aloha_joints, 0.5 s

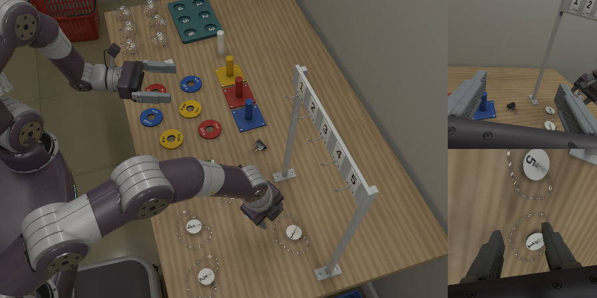R joints -15 57 9 70 -2 28 78, 611 -42 871, 28 6 -96, 84 48 27, 52. L joints 47 -14 73 106 -65 -80 -166, 423 289 1074, 96 -28 -7, -28 -96 1, 94. Torso joints 714. Camera 421 -480 1875, 10 55 -83, 98 -22 -3
[0.828, -0.242, 1.270, 1.855, -1.138, -1.388, -2.899, 1.00, -0.267, 0.997, 0.157, 1.217, -0.039, 0.484, 1.364, 0.55, 0.714]

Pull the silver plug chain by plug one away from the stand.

[0.829, -0.242, 1.270, 1.855, -1.139, -1.389, -2.899, 1.00, -0.206, 1.042, 0.240, 1.132, -0.772, 0.377, 1.337, 0.55, 0.714]
